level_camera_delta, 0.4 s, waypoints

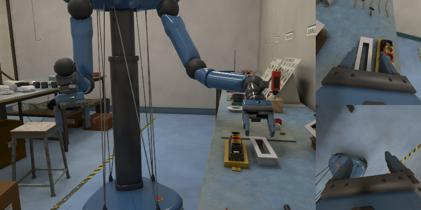R -315 262 986, 14 97 -19, -79 -1 -62, 94. L 324 256 855, -17 57 -80, -98 0 20, 65. Base. Camera 330, 0 19 98, 100 2 0

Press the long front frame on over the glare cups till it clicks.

R500500501 L508521494500500500500 B500500500
